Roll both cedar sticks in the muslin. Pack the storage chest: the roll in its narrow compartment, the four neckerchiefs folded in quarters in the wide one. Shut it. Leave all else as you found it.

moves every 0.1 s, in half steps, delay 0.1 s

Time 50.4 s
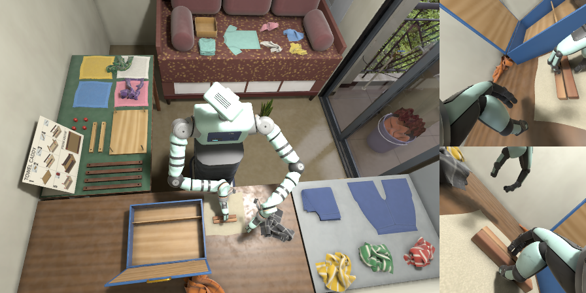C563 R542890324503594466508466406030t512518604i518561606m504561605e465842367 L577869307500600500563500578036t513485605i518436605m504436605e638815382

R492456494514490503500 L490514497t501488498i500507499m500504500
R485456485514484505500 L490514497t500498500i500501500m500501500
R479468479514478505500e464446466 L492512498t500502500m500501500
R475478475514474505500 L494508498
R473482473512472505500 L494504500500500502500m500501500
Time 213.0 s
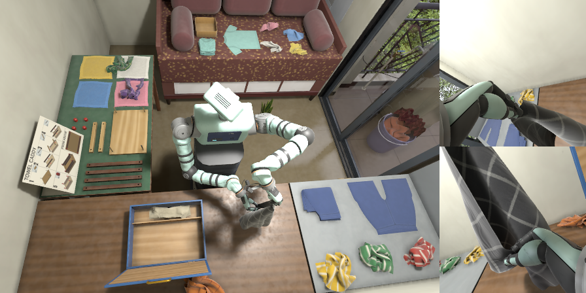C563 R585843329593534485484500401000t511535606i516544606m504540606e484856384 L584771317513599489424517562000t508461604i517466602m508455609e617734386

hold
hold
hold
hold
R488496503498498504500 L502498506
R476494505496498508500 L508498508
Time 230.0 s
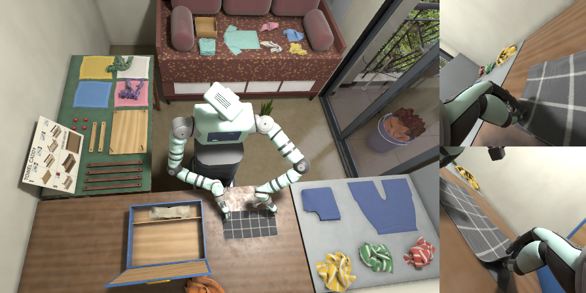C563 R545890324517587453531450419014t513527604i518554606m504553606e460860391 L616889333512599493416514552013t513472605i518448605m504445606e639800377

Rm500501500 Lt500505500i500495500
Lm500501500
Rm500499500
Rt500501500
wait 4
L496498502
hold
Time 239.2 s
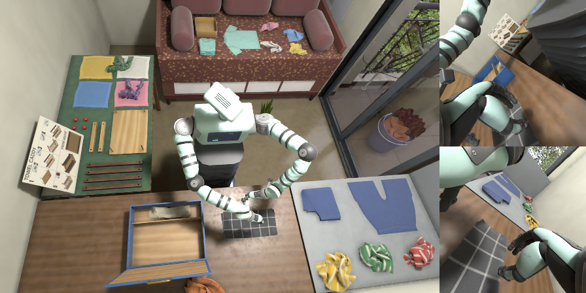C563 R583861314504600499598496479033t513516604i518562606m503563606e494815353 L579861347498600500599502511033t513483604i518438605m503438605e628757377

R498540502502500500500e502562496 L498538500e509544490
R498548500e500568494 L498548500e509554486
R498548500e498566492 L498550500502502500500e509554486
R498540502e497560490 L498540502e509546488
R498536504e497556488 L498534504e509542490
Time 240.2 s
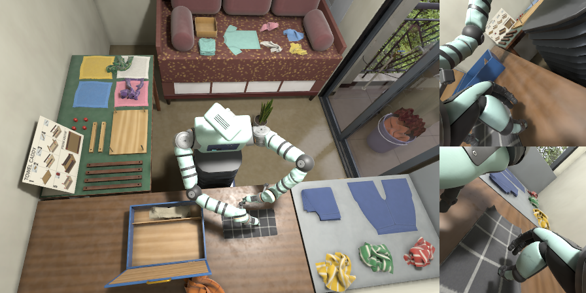C563 R583884314503600500598497478033t513516604i518562606m503563606e492845348 L579883347498600501599502510033t513483604i518438605m503438605e634779372

R498498504 L498500502e506512502
hold
hold
hold
R498500502 L498500502
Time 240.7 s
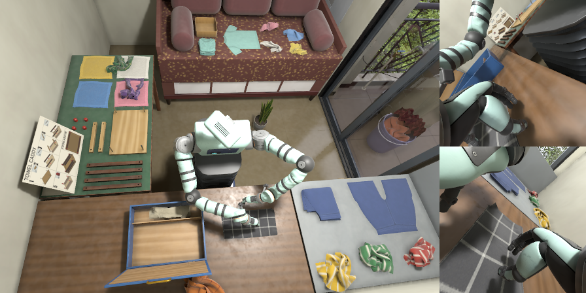C563 R583885314503600499598496479033t513516604i518562606m503563606e491850345 L579885347498600500599502510033t513483604i518438605m503438605e636782373

hold
L494498498498498500500
L486496491494496504500
L479496485487494509500e514524499
L475498477483490511500e518532499
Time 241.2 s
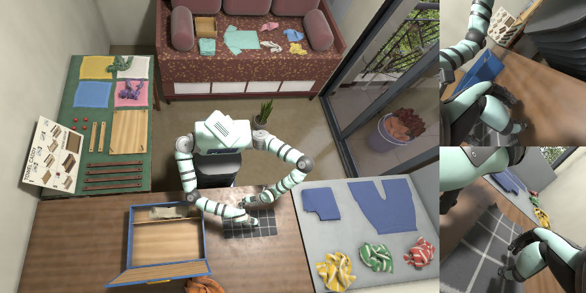C563 R583885314503600499598497479033t513516604i518562606m503563606e491850345 L577885345496600497599505512033t513483604i518438605m503438605e637784373

L476498469481486511500e528542504
L482498465481482509500e536550510
L496498466484478503500
Re502498500 L512500473486478495500e543558524
L525502485492482492500e542556532
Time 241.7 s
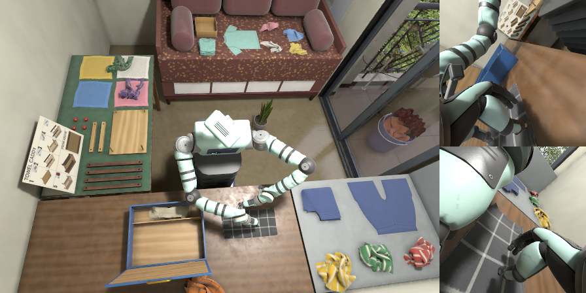C563 R583886314503600500598497479033t513516604i518562606m503563606e491850345 L573885337491598482596513524033t513483604i518438605m503438605e644794375

L534506502501488488500e540552536
L539506518509496486500e540548542
L538502532515504489500e532540542
L534496544518512493500e526530541
L525490549518518497500e524526541
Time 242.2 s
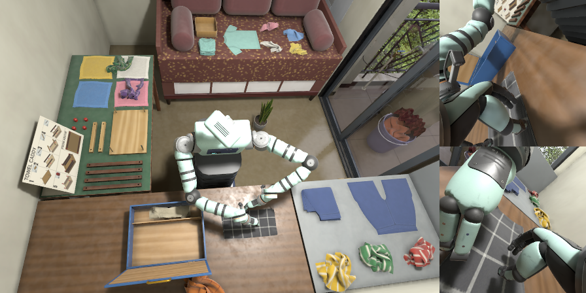C563 R583885314503600499598497478033t513516604i518562606m503563606e491850345 L584887339504599486595501531033t513483604i518438605m503438605e657808390

L519486551516520501500e520518537
L514482545514520505500e514512531
L508482536512518507500e511510525
L504484528508514506500e507508518
L499488518504510504500
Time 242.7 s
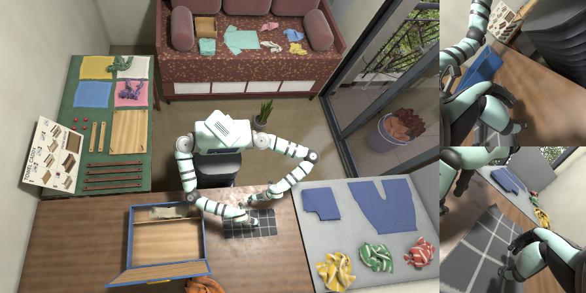C563 R583886314503600500598497478033t513516604i518562606m503563606e491850345 L589883351500600498599501513033t513483604i518438605m503438605e661811399

L498494508
hold
hold
L498496502
hold
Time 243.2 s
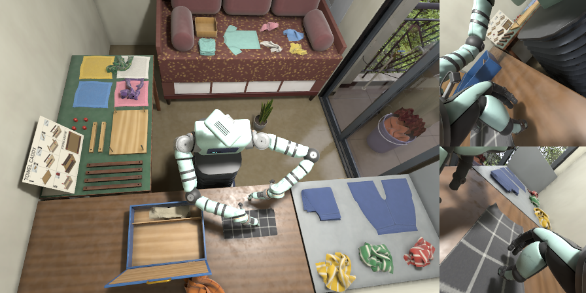C563 R583886314503600500598497478033t513516604i518562606m503563606e491850346 L589882353498600500599502510033t513483604i518438605m503438605e661811399

B507500500
B519500500
B529500500
B531500500
B524500500
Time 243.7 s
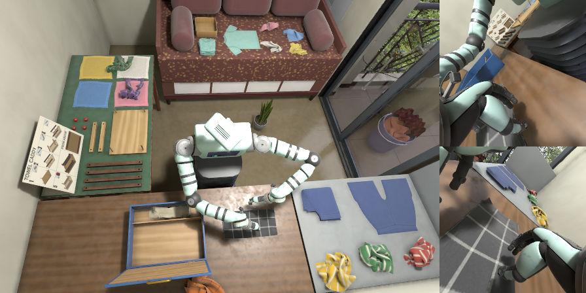C563 R584886305503600499598497479033t513516604i518562606m503563606e492850338 L590882344498600500599502510033t513483604i518438605m503438605e662811392

B511500500
hold
hold
hold
hold
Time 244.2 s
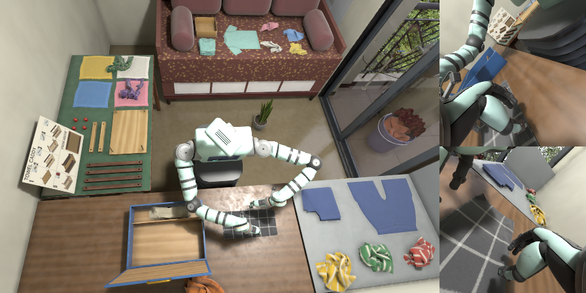C563 R584885302503600499598496479033t513516604i518562606m503563606e492850332 L590882341498600499599502510033t513483604i518438605m503438605e663810386

hold
hold
hold
hold
hold
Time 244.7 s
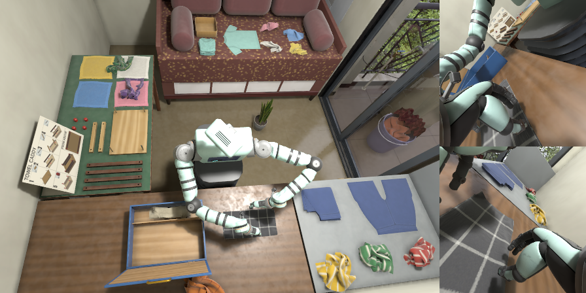C563 R584885301503600499598497479033t513516604i518562606m503563606e492850332 L590882339498600499599502510033t513483604i518438605m503438605e663811386

R498498500500494500500 L492502496
R498500498500488500500 L487504489
R498500496500484500500 L479508485
R498500494500478500500 L475510483
R498502494500476498500 L473512480
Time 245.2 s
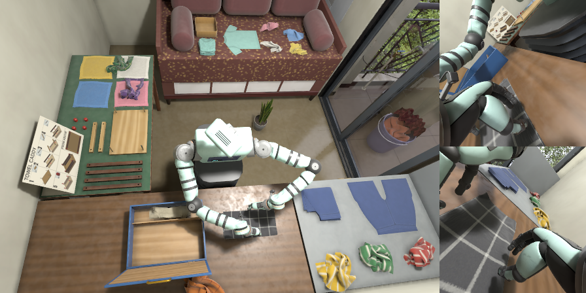C563 R584886300503600500599497489033t513516604i518562606m503563606e493849332 L587884337498600500599502510033t513483604i518438605m503438605e662813382

R500502494500476498500 L473512480
R498500496498480500500 L477510485
R498500498498484500500 L483506487
R498500500500490500500 L486504493500500500500
R498498500500494500500 L490502495
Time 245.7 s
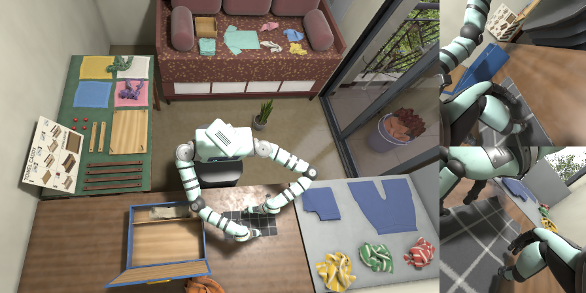C563 R584888298504600500600496508033t513516604i518562606m503563606e498847333 L582888332498600500599502510033t513483604i518438605m503438605e658817375

R498496500500496500500
R498496502
hold
hold
R498500504 L498500502
R498504504 L498504502
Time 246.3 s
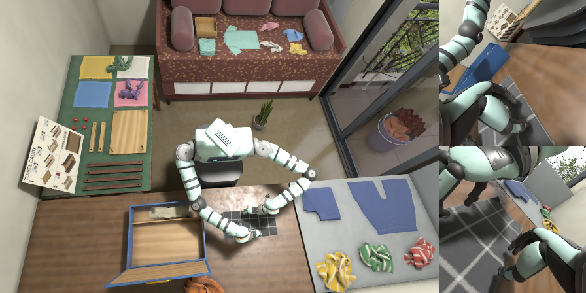C563 R584888298504600501599496510033t513516604i518562606m503563606e499847333 L581888331498600500599502510033t513483604i518438605m503438605e658818373

R498506504 L498508502
R496510504 L500510502
R496512504 L500510502
R498512504 L500510502
R498508504 L500508500
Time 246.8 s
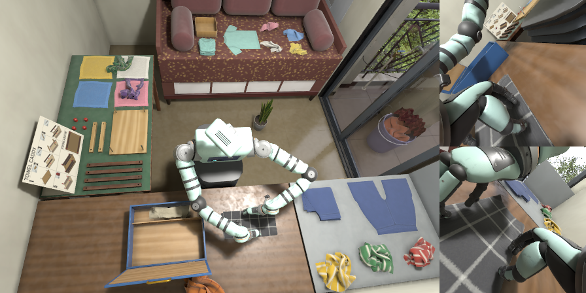C563 R584891298504600501599496510033t513516604i518562606m503563606e499848334 L581891331498600500599502510033t513483604i518438605m503438605e657820373

R496506504 L500506500
L498502502
R498500502 L498500502
L498500502
hold
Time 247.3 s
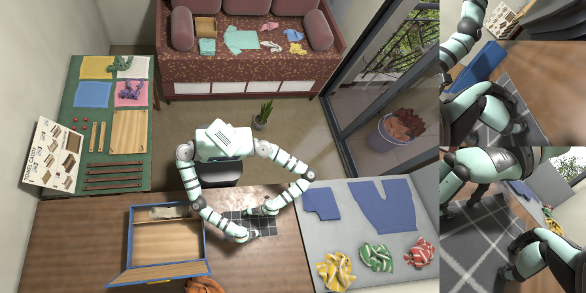C563 R584893298504600501599496510033t513516604i518562606m503563606e499849334 L582893331498600500599502510033t513483604i518438605m503438605e657821373

hold
R498498502
R498500502
R498502502
L498500502
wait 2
Rt500505500i500493499m500494499 Lt500495500i500505500m500505500
hold
Rt500505500i500494500m500495500 Li500505500m500505500
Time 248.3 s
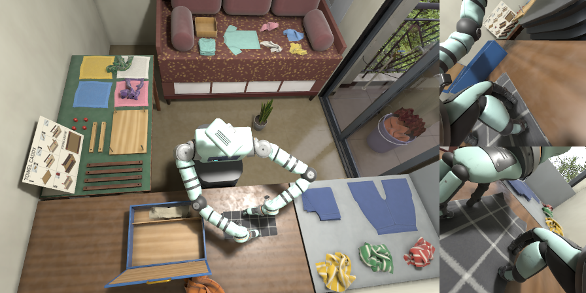C563 R584893298503600501599497510030t513517604i518559605m503560605e500849334 L581893331498600500599502510030t512483604i518440605m503440605e657821373

Rt500505500i500496500m500496500 Lt500495500i500505500m500505500
Ri500496500m500496500 Li500505500m500505500
Rt500505500i500495500m500495500 Lt500495500i500505500m500505500
Rt500505500i500495500m500495500 Lt500495500i500506500m500505500
Rt500505500i500495500m500495500 Lt500495500i500506500m500505500
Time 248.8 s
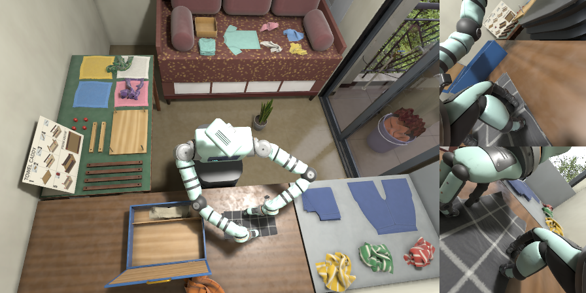C563 R584893298503600501599497510018t513521605i518551605m503553605e500849334 L581893331498600500599502510018t512478605i518447606m503447605e657821373

Rt500506500i500495500m500495500 Lt500494500i500506500m500505500
Rt500506500i500495500m500495500 Lt500493500i500506500m500505500
Rt500506500i500495500m500495500 Lt500493500i500507500m500505500
Rt500507500i500494500m500495500 Lt501492499i500507499m500506500
Rt500507500i500494499m500495500 Lt501497499i500508498m500506500
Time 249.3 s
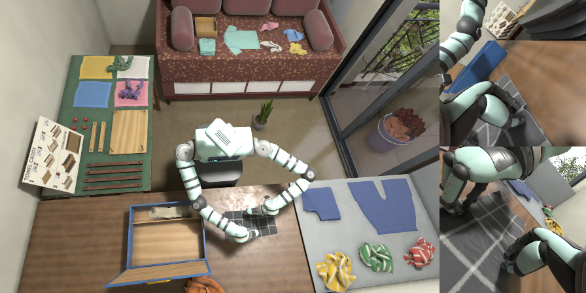C563 R584893298503600500599497510006t512526605i518545606m503546605e500849334 L581893331498600500599502510007t512474605i518453606m503454606e657821373

Rt500507499i500495498m500495499 L498500502m500506500
Rt500508500m500495500 Lt501493498i499504499m500501499
Rt500508499m500496500 Lt502485496i498507497m500502497
Rt501509499 L498500502t502480494i498510496m501504497
Rt501510497m500498499 Lt503480493i499510495
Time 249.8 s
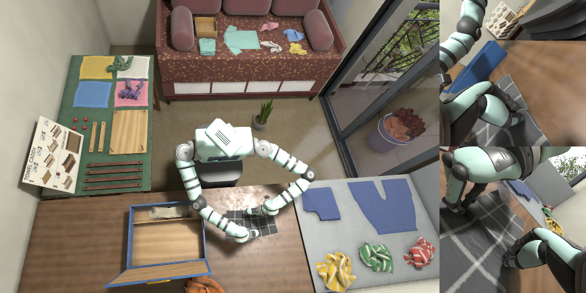C563 R584893298503600501599497510000t512533606i518541605m503539606e500849334 L581893331498600500599502510000t512471605i518460605m503459605e657821373

Rt502517494i498492497m501495497
Rt502522491i498488495m501493496 Lt503480493i498511495m500506497
Rt502520492 Li496508496
hold
R498500502 L498502500t503481493i498510495
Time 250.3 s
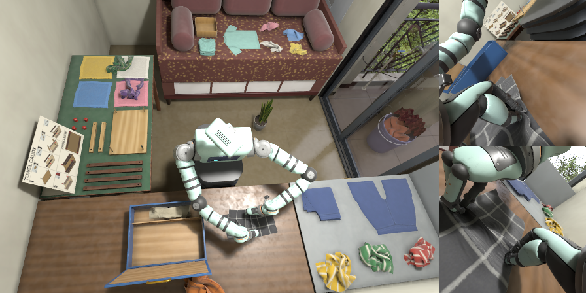C563 R584893298504600501599496510000t512537605i514544606m504538605e500849334 L581893331498600500599502510000t511468605i519460605m504459605e657821373

R498502502
R500502502 L496500502
Li500512495
hold
hold
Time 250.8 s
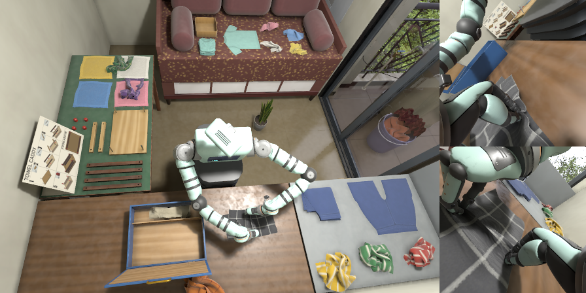C563 R585893298504600501599496510000t512537605i514543606m504537605e500849335 L581893331498600500599502510000t509468605i515459605m504458606e657821373

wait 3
R500502502 L496502502
hold
L498500500
hold
hold
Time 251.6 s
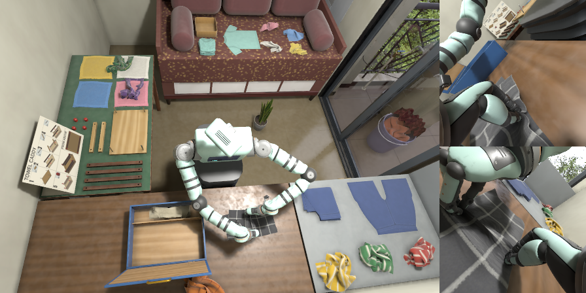C563 R585893298504600501599496510000t512537605i514543606m504537605e500849335 L581893331498600500599502510000t509468605i516460605m504458606e657821373

hold
Rt502511496i502491497m500501499 Lt504488496i501505498m500501498
Rt501494500i503504500m499512501 Lt504503499i502490501m500489500
Rt501482500i503517500m499524502 Lt503515500i502478501m500482500
Ri501518500m499521501 Lt503517500i501477500m500484500
Rt501478499i501519499 Lt502518500i500479499m500485500
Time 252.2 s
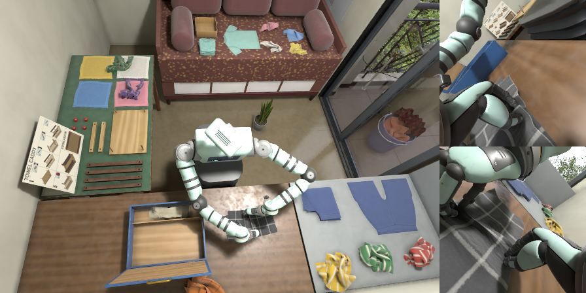C563 R585893298504600501599496510007t513531605i517547606m503552606e500849335 L581893331498600500599502510014t512474604i518449605m503446605e657821372

Rt500481499i501513499m500509499 Lt501514499i500486498
Rt500483498i500505499m500506499 Lt501511499i500495499m500496500
R496502504t500487499i500501500m500503500 Li500501501
Rt500494500 Lt500496501i500502501m500501500
Rt500508501i500496500m500497500 L498500502t500487500i500505501m500503500
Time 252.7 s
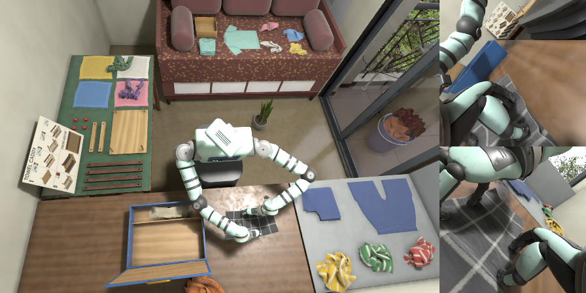C563 R585894299503600501599496510040t513511602i518564605m503564605e500849335 L581894331498600500599502510043t514490603i518434605m503436605e657821372

Rt501516500i500493499m500495499 Lt500480498i500508499m500505499
Rt501520498i500491498m500494499 Lt501481497i499508499
L500500502t501488498m500504499
Rt500507499m500497500 Lt500497500m500503500
Rt500500501i500499501 L500500502t499502501i500501500
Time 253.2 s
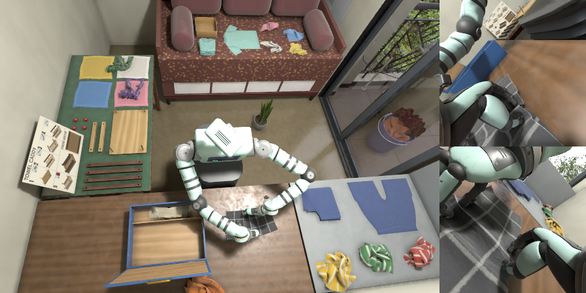C563 R585894298504600501599496510014t514530602i518555603m503558604e500849335 L581894331498600500599502510015t514469602i517442604m503442604e657821373

R496498502t500497501i500501501 Lt499504502i501500501
Rt500496501 Lt499504502i501499501
R496500502t500496501m500498500 L500500502
R496500502t499496502m500499501 Lt500503501m500501501
Rt499495502i500501501
R496500502 L500500502
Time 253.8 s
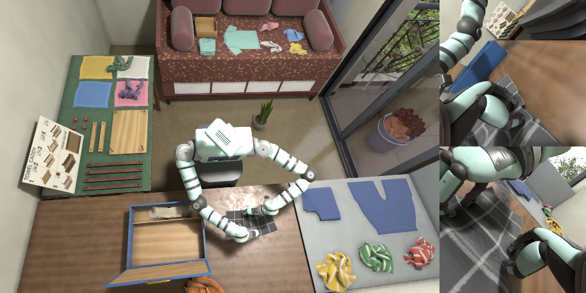C563 R585894299504600501599496510016t513528603i518556605m503556605e500849335 L581894331498600500599502510017t513472603i518441605m503444605e657821373

Rt500496501m500499500 Lt500503501
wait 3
Lt500503501
hold
hold
R496488502 L500488500
R494474502t500495501i500501500m500501500 L500474500t500505501m500499500
R490460507498506500500t500494501i500503500m500503500 L504462502500496500500t500506500m500497500
R479454515498510500500i500503500m500504500 L514456505500490500500t500506500
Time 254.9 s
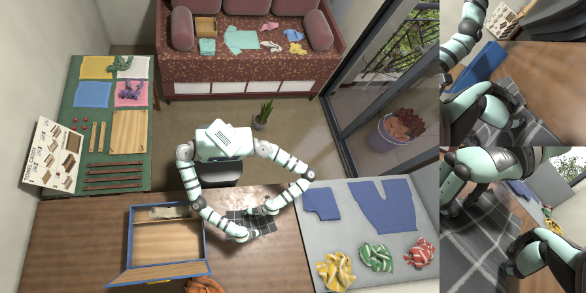C563 R584891298504600501599496510019t513524604i518556605m503556605e499849334 L582891331498600500599502510020t513475605i518441605m504444605e658820373

R467460526500516500500 L524462507500482500500
R458470534502522500500 L534474510500478500500
R454476536502526500500 L538478510500476500500
R452478535502526500500 L540478508500474498500
R452478535502526500500 L538480508500474498500
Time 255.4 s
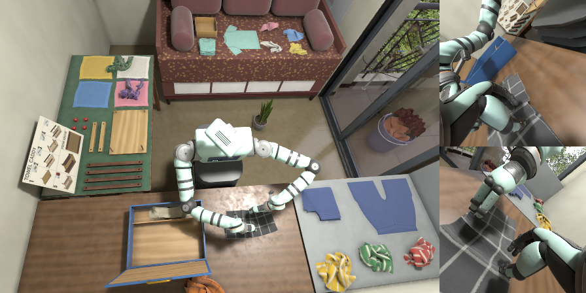C563 R575882305503600499600496492027t513520605i518559605m503560605e483851331 L589883332498600499596502527027t513481605i518441605m503441605e662812383

R454480536500526500500 L538482508500474500500
R456488538500526500500 L538490508500476500500
R458500540502528502500 L534498510500476500500
R462508540502530502500 L533504512500476500500
R462510540502530502500 L533506512500476500500
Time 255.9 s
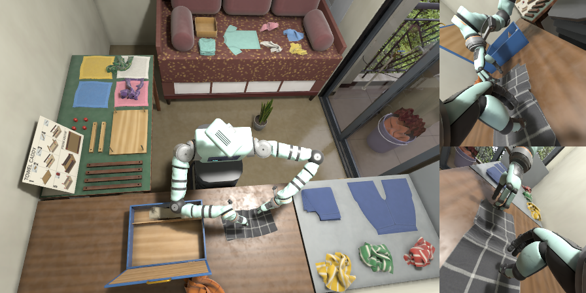C563 R563879315503600498594496467027t513520605i518559605m503560605e469853332 L600880334498600499587502550028t513481605i518441605m503441605e665806395

R462510542502530502500 L533506512500476500500
R462510540502528502500 L532506510500476498500
R468508532502524502500 L526504509500480498500
R475504525500520502500 L520502509500486500500
R483504519500514500500 L514502505500490500500
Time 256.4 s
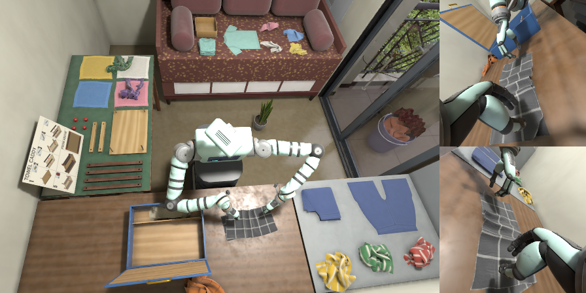C563 R554882325502600498582498443027t513520605i518559605m503560605e462857335 L609882337499600499574502567028t513481605i518441605m503441605e665802403

R489502513500508500500 L510500503500492500500
R494500508 L504498502
R496498504
hold
hold
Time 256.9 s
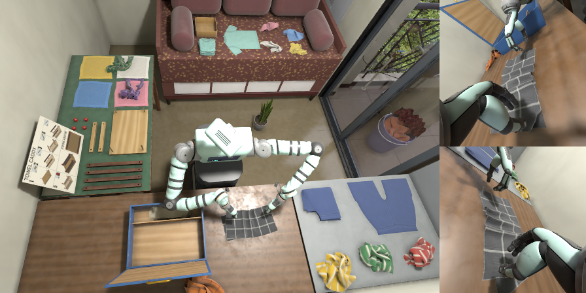C563 R551883328501600498578498437027t513520605i518559605m503560605e460859336 L612883337498600499570502572028t513481605i518441605m503441605e665801405

hold
Re497472484
Re492440468
Re492426464
Re496424468
R498496502502502500500e499448480
